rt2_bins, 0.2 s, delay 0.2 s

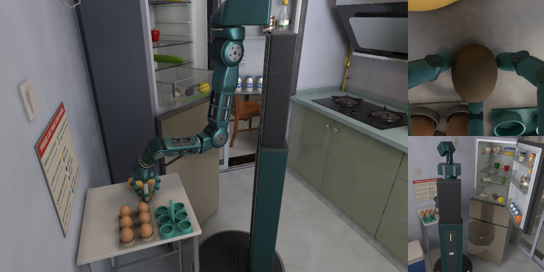R 392 189 846, 0 0 -100, -99 15 0, 54, tips 0 -36 153, 28 16 153, -31 18 153. Base. Camera 16 1031 1529, 14 -90 -42, -99 -14 -2

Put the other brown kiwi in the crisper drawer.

0 128 128 128 128 128 128 195 128 130 128 126 127 127 130 127 127 128 128 128
